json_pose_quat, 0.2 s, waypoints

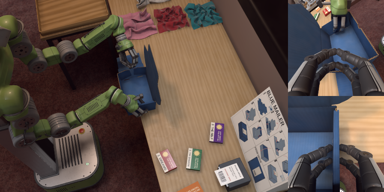R 591 -114 787, 50 0 -86, -1 -100 0, 12, tips 18 -14 146, 18 14 146, -18 13 145, -18 -16 146. L 597 112 891, 13 -78 -61, -86 22 -46, 0, tips 18 6 145, 18 -4 145, -18 -5 145, -18 5 145. Base. Camera 529 -974 2398, 5 50 -86, 97 -24 -9
{"right": {"position": [0.591, -0.114, 0.787], "rotation": [0.000, 0.966, -0.003, 0.260], "gripper": 0.012, "thumb": [0.018, -0.014, 0.146], "index": [0.018, 0.014, 0.146], "middle": [-0.018, 0.013, 0.145], "ring": [-0.018, -0.016, 0.146]}, "left": {"position": [0.597, 0.112, 0.891], "rotation": [0.170, 0.473, -0.763, 0.407], "gripper": 0.000, "thumb": [0.018, 0.006, 0.145], "index": [0.018, -0.004, 0.145], "middle": [-0.018, -0.005, 0.145], "ring": [-0.018, 0.005, 0.145]}, "base": [0.000, 0.000, 0.000]}

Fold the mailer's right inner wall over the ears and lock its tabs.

{"right": {"position": [0.591, -0.114, 0.786], "rotation": [0.001, 0.966, -0.003, 0.260], "gripper": 0.011, "thumb": [0.018, -0.015, 0.146], "index": [0.018, 0.013, 0.146], "middle": [-0.018, 0.014, 0.145], "ring": [-0.018, -0.017, 0.146]}, "left": {"position": [0.589, 0.160, 0.875], "rotation": [0.303, 0.554, -0.662, 0.404], "thumb": [0.018, -0.003, 0.140], "index": [0.018, 0.011, 0.136], "middle": [-0.018, 0.012, 0.136], "ring": [-0.018, -0.012, 0.136]}}
